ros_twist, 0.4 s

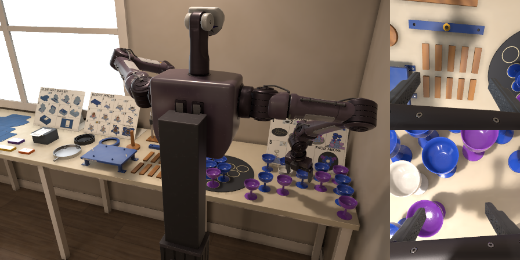R 371 -392 123, 32 -15 -94, -43 -90 -1, 96. L 531 354 266, 0 0 -100, 0 -100 0, 110. Base. Camera -888 -314 877, 86 30 -41, 33 -94 -1

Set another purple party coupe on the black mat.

right_twist: {linear: {x: -0.084, y: -0.220, z: -0.004}, angular: {x: -0.04, y: -0.08, z: -0.33}}
right_gripper: {position: 0.096}
left_twist: {linear: {x: 0.000, y: 0.000, z: 0.000}, angular: {x: 0.00, y: 0.00, z: 0.00}}
left_gripper: {position: 0.110}
cmd_vel: {linear: {x: 0.000, y: 0.000}, angular: {z: 0.000}}
